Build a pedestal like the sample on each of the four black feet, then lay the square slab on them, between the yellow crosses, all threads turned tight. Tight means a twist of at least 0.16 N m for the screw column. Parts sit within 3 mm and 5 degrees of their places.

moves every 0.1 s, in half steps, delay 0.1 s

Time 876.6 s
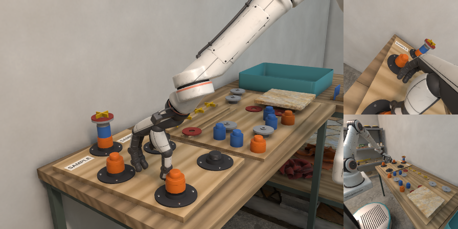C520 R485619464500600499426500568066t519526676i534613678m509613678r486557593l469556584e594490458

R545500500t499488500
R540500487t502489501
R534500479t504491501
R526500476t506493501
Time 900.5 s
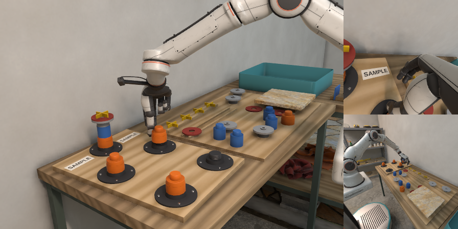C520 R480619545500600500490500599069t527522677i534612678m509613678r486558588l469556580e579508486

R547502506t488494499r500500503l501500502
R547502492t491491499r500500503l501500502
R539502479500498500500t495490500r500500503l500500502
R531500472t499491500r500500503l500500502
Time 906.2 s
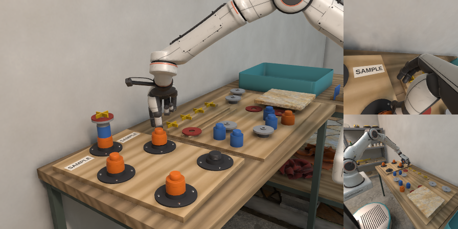C520 R487621546500600499489500599066t518526676i534613678m509613678r486557594l470555584e582504487

R529500472t501493500
R519500466t502493501
R511498463t503494501
R502498463t504494501
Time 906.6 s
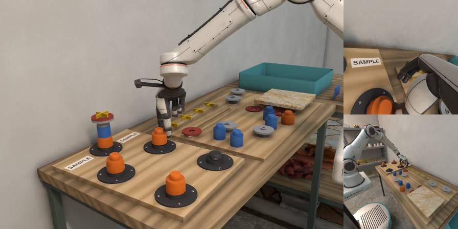C520 R492621540500600500488500599070t516521676i534613678m509613678r486557594l470555584e585500484

R494498465t506495501
R485498470t507497500
R480498472t508499500
R474498479t508502500
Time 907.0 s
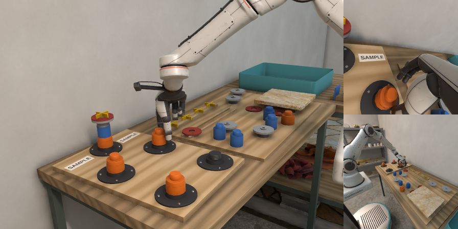C520 R491621533500600500488500599077t517514677i534613678m509613678r486557594l470555584e584501481

R472498485500498500500t507505500
R484498477500486500500t506506500
R497496468499474503500t504508500
R505496475499466503500t500505500
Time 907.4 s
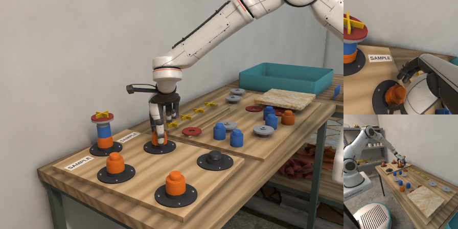C520 R486621528501600500481500598074t525518677i534613678m509613678r486557594l470555584e584500479

R505496491501464502500t496502500
R503498501500466500500t496500500
R502496504498466501500t497499500
R501496502499464503500
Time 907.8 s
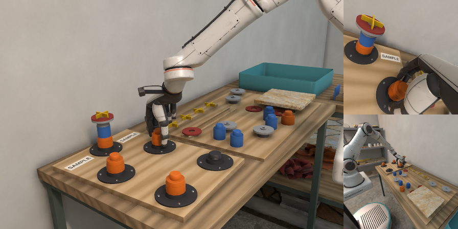C520 R486621526500600500455500589071t522521677i534613678m509613678r486557594l470555584e588496480

R503496501499466503500
R503498501500466500500
R503498501500466500500
R503498501499466503500
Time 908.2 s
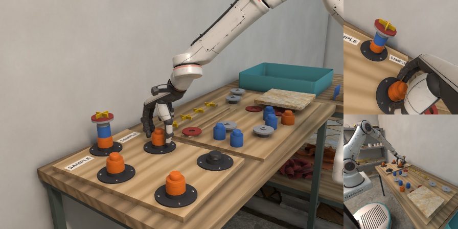C520 R486621526501600500433500574071t522520677i534613678m509613678r486557594l470555585e592494483

R503496501499466503500
R504498503498468501500
R503498501498470501500
R504496503501480502500
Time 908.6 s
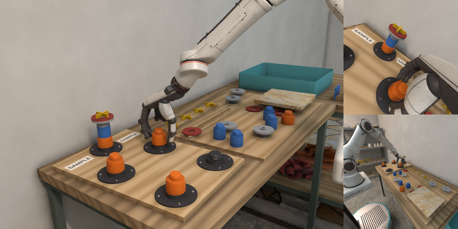C520 R486621526500600500416500555071t522520677i534613678m509613678r486557594l470555585e594492486

R503496501501492502500
hold
hold
R498498501
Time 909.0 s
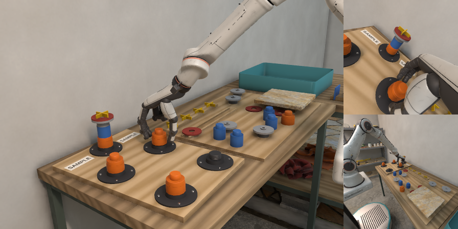C520 R486621526500600500413500549071t522520677i534613678m509613678r486557594l470555585e594492486

R478500500497500499500
R457500499
R457500494
R465496493
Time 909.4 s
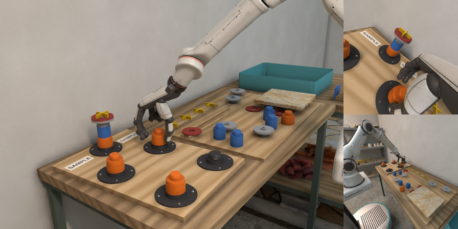C520 R480622525501600499413501549078t521514677i534613678m509613678r486557594l470555585e590496487

R470496497t500509500
R470498503t498511500
R472496511t497512500
R473496518t495512499
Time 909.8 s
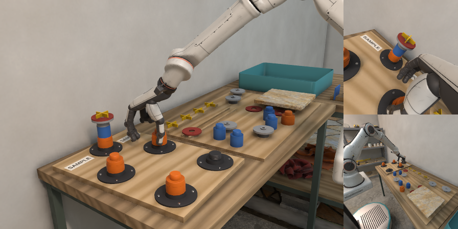C520 R473622524501600499413501549076t525515677i534613678m509613678r486557594l470555585e586500487

R476498528
R480500532t494505499
R490498538t493502500
R500498540t494499500
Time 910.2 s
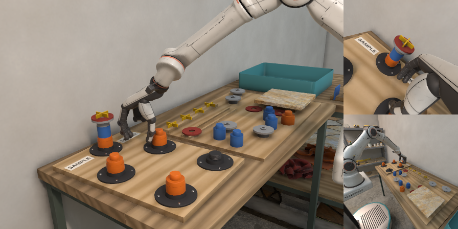C520 R468622530501600499413501549065t523527676i534613678m509613678r486557594l470555585e583505490

R511500541t494496500
R519500538t496494500
R510500529t498493500
R499500521t500493500
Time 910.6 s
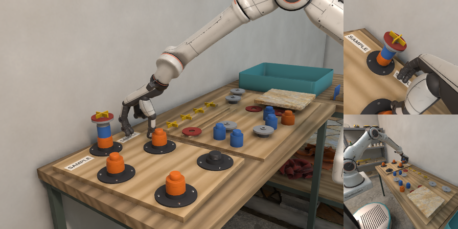C520 R469622538501600499413501549068t517524676i534613678m509613678r486557594l470555585e583505493

R520498523t503497500
R554496527t504499500
R572494511
R574498488
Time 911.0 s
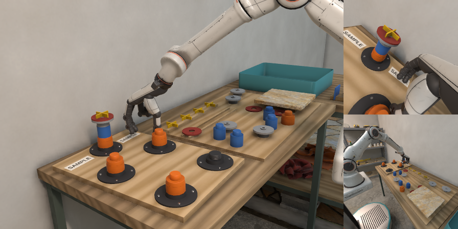C520 R476622543500600499413500549072t520520676i534613678m509613678r486557594l470555585e588501495

R561498461
R546498444
R519498430
R499500431
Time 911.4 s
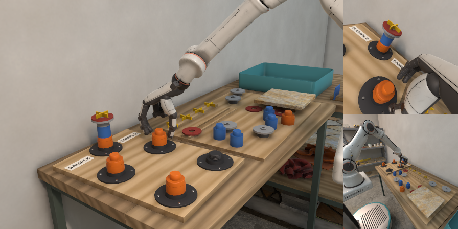C520 R487622533499600499413500549072t521520676i534613678m509613678r486557594l470555585e594493489

R496500455
hold
hold
hold
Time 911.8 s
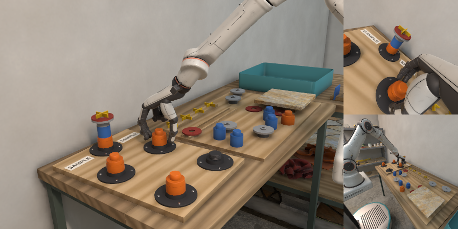C520 R486622526500600499413500549072t521520676i534613678m509613678r486557594l470555585e594493487

R502498499t500505500i500495500m500495500
hold
Ri500495500m500495500
Rt500504500i500494500m500495500
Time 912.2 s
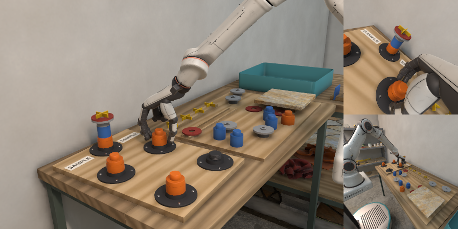C520 R486622526500600499413501549063t521524676i534608678m509609678r486557594l470555585e594493487

Ri500494500m500495500
Rt500503500i500494500m500495500
Rt500503500i500494500m500495500
Rt500504500i500494500m500495500
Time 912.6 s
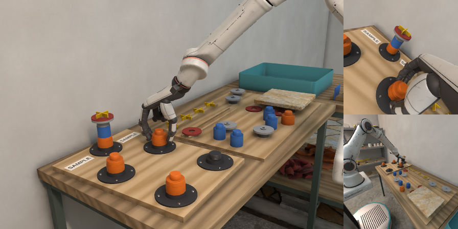C520 R486622526500600499413501549054t521527676i534602678m509603678r486557594l470555585e594493487

Rt500504500i500499500m500495500
Rt500504500m500495500
Rt500499500m500495500
Rt500505499i499494499m500497499r500500499l500500499
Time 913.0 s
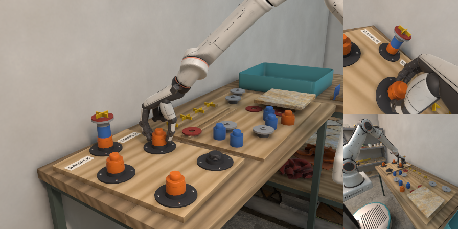C520 R486622526500600499413500549048t521529677i534601678m509598679r486557594l470555584e594493487

Rt501512498i499490498m500495498r500500496l500501497
Rt501518497i499488498m500492497l501501496
R504500498500508500500r500500496l501501496
R504500498500518500500t501517497i499489498m500491497r500500496l501501496
R504500498499526498500r500500496
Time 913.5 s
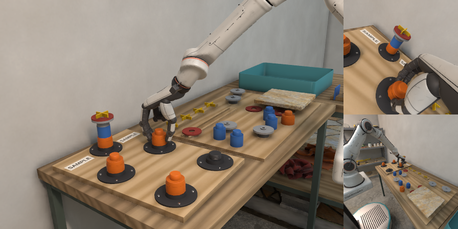C520 R486622526500600499415500553045t520532676i534599678m509598678r486557589l470556580e593493486

R504500498499530498500t503517497r500501496l500501497
R504500498500532500500r500501496l500501497
R504500498500544500500
R504500498501558497500t505517497r499501496l500501497
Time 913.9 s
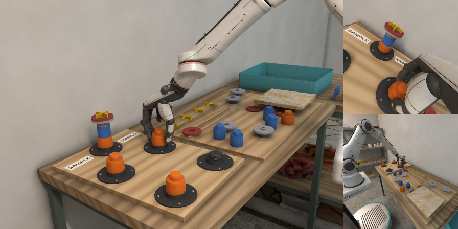C520 R486622526500600499430501571045t519532676i535598678m509598678r486558584l470558576e591494483

R504500498501566497500
R504500498501566497500
R502500499501568497500t508517497r500502498l500501498
R501500497501568497500
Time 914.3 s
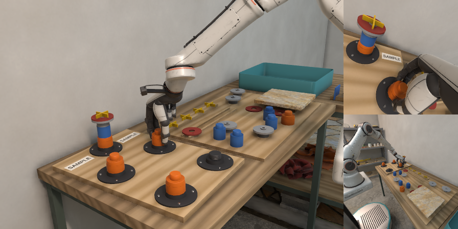C520 R487622526500600499470501595044t516532676i535597678m509598678r486559581l469559574e584500479

R498500496499568498500t513517497i497490497
R503498501500494500500t517517497i497489497m499493498r499501499
hold
R500496500m500496499
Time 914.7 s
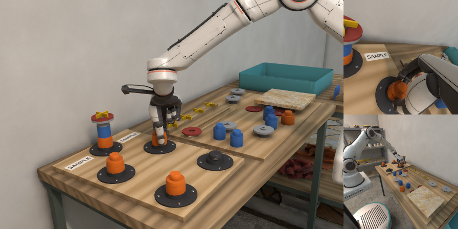C520 R488622526500600499486501599044t523531677i534598678m508594677r486561580l469560572e583501479

Rt504518496
hold
hold
R496496497501506502500
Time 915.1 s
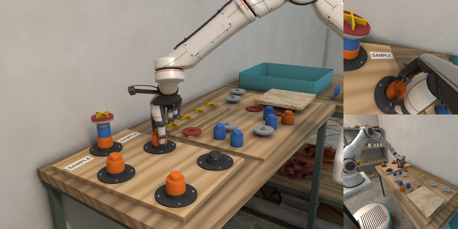C520 R488622526500600499486501599044t523531676i534598678m508594677r485561579l469560572e583501479

R496496497501512502500
R496498497498514501500t504518497
R497498499498514501500
R497498499501510502500
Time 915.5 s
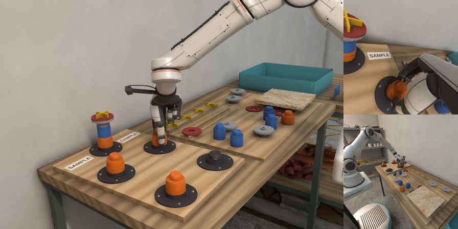C520 R487622526500600499495501600044t520531676i534598678m509595677r485561579l469560572e581503478

hold
Rt509518497
hold
R503498501500500500500
hold
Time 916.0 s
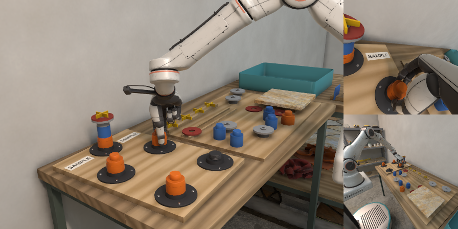C520 R487622526500600500496500600044t520531676i534598678m509595677r485561579l469560572e581503478

hold
hold
R503498501500500500500
Rt509518497
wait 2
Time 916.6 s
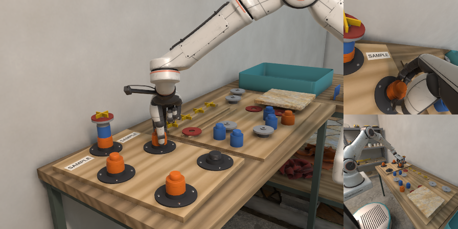C520 R488622526501600499495501600044t520531676i534598678m509595677r485561579l469560572e581503478

hold
R500498500501504502500t505510499i499494499m500498500r501500500l499500500
R498496501499506503500t500501500i500499500m500499500
Rt500499500i500501500m500501500
R498490501t500499500i500502500m500502500
R500458500t501499500i500502500m500503500
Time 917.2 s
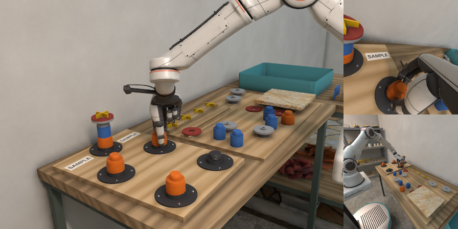C520 R487622526500600499497501600047t519529677i535599678m509596678r486561579l467560572e581503478

R505426502503500501500t501498500i500503500m500503500r499500500l501500500
R529424510503502501500t501493500i500508500m500510500r499498503l502498503
R556444519500506500500t501488500i499513500m500515500r500497509l501499505
R579466530499510498500t501488500i499514500m500516500r500499507l501498505
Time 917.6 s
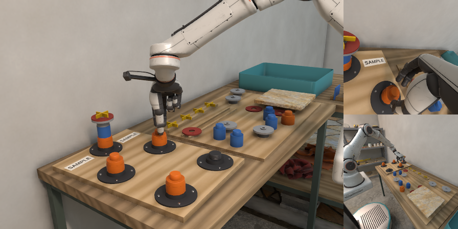C520 R491608528499600501498499600058t520525677i535605678m509603678r486559581l468558574e589495478

R594478536499514498500t501493500r500499504l502497505
R602490539499516498500m500505500r500500503l502497505
R604496538499516498500l501498504
R604500538499516498500r500500503
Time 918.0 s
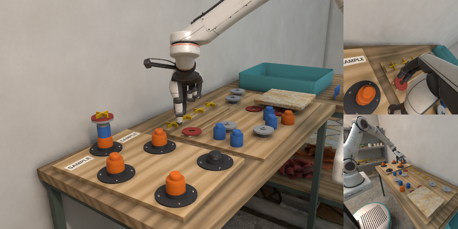C520 R510604535499600500508500600080t521516677i534617678m509617678r486558589l470555580e601486479

R604500540499516498500r500500503l500500503
R602500539501514497500r500500503
R602500539501516497500r500500503
R599500538501516497500r500499502l500501501
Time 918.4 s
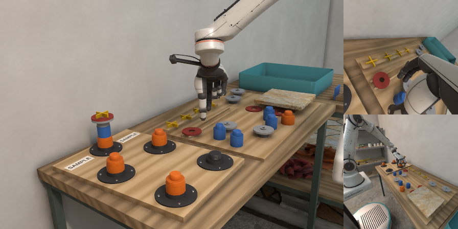C520 R533604543499600500519501598080t522516677i534617678m509617678r486558592l470555584e613479481

R602500539501516497500
R601500537499516498500
R601500537500514500500
R601500537502514499500
